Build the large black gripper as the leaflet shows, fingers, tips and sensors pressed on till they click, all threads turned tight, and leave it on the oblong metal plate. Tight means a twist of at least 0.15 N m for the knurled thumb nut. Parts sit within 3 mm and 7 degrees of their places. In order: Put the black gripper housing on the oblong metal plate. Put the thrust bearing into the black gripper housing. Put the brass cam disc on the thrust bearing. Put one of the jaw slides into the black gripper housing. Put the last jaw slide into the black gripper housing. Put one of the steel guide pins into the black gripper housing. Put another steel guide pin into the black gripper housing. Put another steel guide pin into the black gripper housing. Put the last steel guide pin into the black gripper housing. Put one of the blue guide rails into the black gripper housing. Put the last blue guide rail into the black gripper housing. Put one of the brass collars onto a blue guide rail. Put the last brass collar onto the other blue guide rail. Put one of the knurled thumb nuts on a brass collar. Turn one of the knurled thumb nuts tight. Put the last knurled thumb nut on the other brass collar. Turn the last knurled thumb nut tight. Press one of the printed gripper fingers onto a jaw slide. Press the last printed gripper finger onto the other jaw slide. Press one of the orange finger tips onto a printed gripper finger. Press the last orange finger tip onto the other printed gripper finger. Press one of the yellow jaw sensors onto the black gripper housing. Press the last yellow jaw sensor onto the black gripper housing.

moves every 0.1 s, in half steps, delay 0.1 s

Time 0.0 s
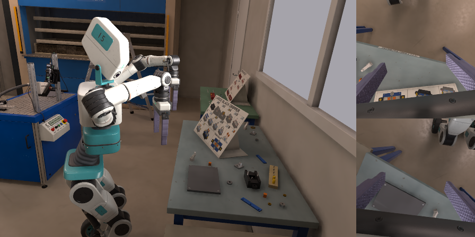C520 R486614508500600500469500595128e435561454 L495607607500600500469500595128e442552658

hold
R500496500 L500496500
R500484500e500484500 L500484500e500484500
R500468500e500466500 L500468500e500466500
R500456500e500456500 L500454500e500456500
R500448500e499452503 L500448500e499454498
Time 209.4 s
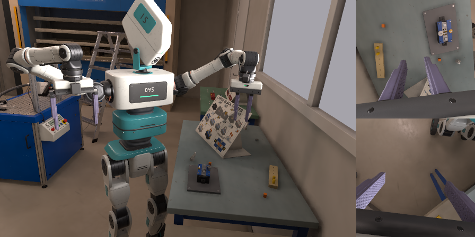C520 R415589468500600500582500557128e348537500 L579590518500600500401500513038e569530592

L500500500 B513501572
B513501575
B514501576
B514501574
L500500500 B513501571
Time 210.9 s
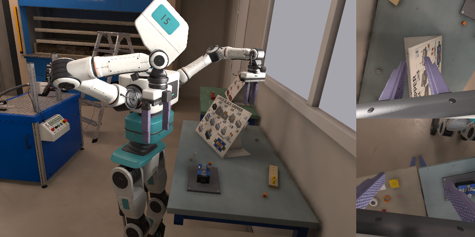C520 R485590457500600500542500591128e412537451 L602590582500600500408500462038e557530642

hold
L518490502
L538484505500498500500
L558514515500496500500
L571554530500494500500
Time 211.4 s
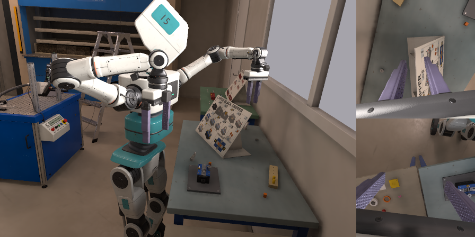C520 R485590457500600500542500591128e412537451 L610590583500600500408500460038e559532638

L569580550500494500500
L558590565500494498500e521556531
L542592577500494498500e513560550
L528592583500494498500e507560558
L518592586500494498500
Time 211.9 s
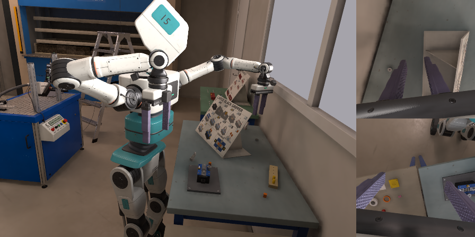C520 R485590457500600500542500591128e412537451 L625617604500600500411499454038e564547647

L512592588500494500500
L510592586500494500500e491554552
L512592586500494498500e489554548
L520592586500494498500
L532590579502494500500
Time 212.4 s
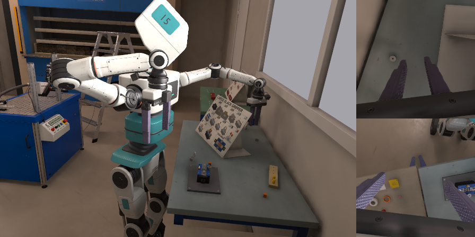C520 R485590457500600500542500591128e412537451 L629642628500600499414499449038e562561660

L551590559502494500500
L565586536500494498500
L558570517500496498500
L540550503
L522524497
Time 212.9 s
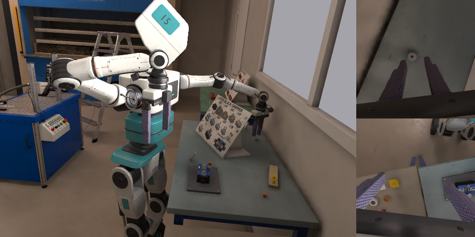C520 R485590457500600500542500591128e412537451 L641660635499600500416499446038e570575646

L508506496
L502500498
hold
hold
L500500498500498500500
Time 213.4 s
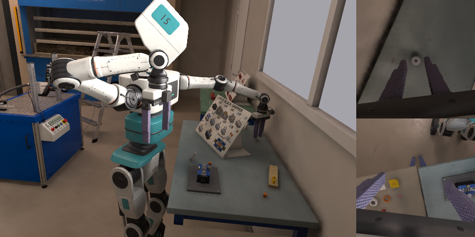C520 R485590457500600500542500591128e412537451 L642661635500600500416500446038e570575644

L500504500500508500500
L500514500500530500500
L500524500500536500500
L498526498500522500500
L498520498500506500462
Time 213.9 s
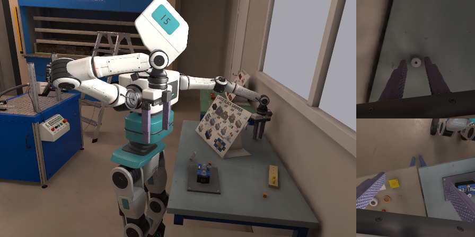C520 R485590457500600500542500591128e412537451 L642666635500600500407500463038e570578643

hold
L502502500
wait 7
L500502498
hold
hold
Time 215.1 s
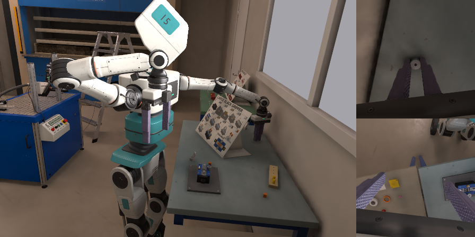C520 R485590457500600500542500591128e412537451 L642667634500600500407500463020e571579643

hold
L494480492500498500500
L488456482500496500500
L473428457500488500500
L456414429500478500500
L448404407500472502500e486430518
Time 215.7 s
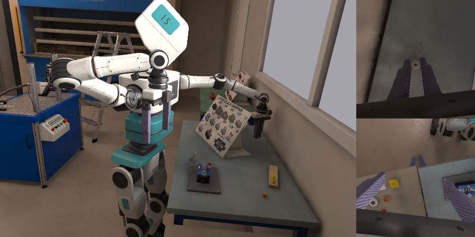C520 R485590457500600500542500591128e412537451 L638656627501600500410501457020e568568651

L448398393498470502500
L455394383500468502500
L461394377500468502500
L463394375500468502500
L461394377500466502500e504442428
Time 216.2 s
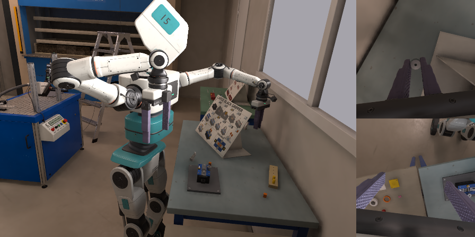C520 R485590457500600500542500591128e412537451 L626627597501600500426501433020e568552643

L453394383500466502500e496440428
L443394389500466500500
L432398392498466500500
L422404398498466502500
L414430406500466502500
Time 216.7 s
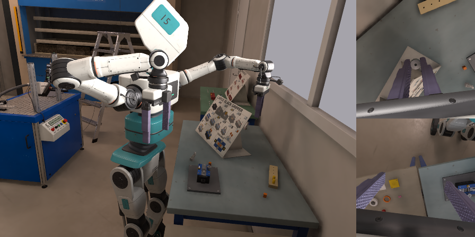C520 R485590457500600500542500591128e412537451 L607596563500600500454500411020e564536624

L408466412500466500500e477460453
L404512418500466500500e483472464
L402552422498466502500e491488464
L400580424498466502500
L400592426498464502500
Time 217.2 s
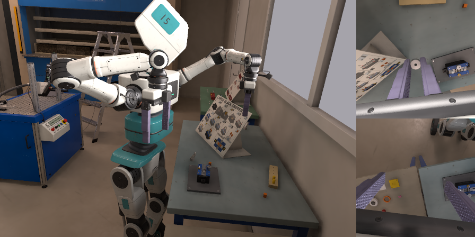C520 R485590457500600500542500591128e412537451 L584599543501600501482501402020e560530612

L396594428498464500500
L392596431498464500500
L392598433498464502500
L392596433498464502500
L393596437500466500500
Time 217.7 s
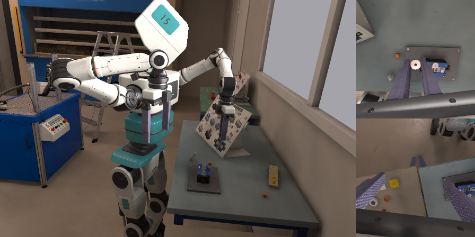C520 R485590457500600500542500591128e412537451 L554626524500600501516501401020e556533591

L397596442500468500500
L423582454498474500500
L459560475498484500500
L484534490e502524484
L498516496e514522500
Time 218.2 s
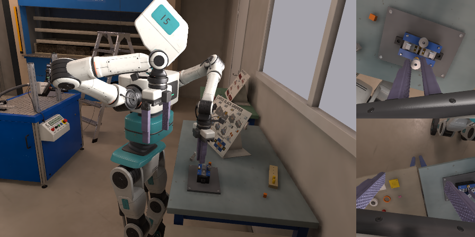C520 R485590457500600500542500591128e412537451 L534647512500600501538501407020e549541574

L502506498
hold
hold
hold
hold
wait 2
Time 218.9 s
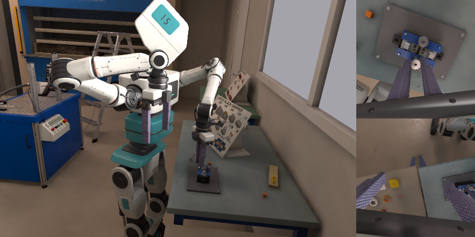C520 R485590457500600500542500591128e412537451 L534648512500600501538501407020e550542574

L500502502498500502500
L500506502
L500510502
L500510500
L500510500
L500510500
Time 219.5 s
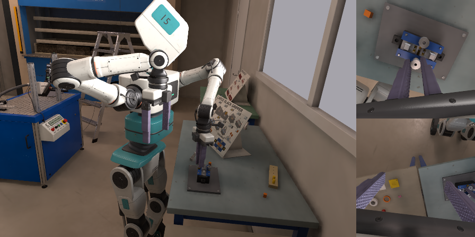C520 R485590457500600500542500591128e412537451 L534651512499600500538500407020e551543574

hold
hold
L500504500500546500500
L500506500500592500500
L500508500500610500500
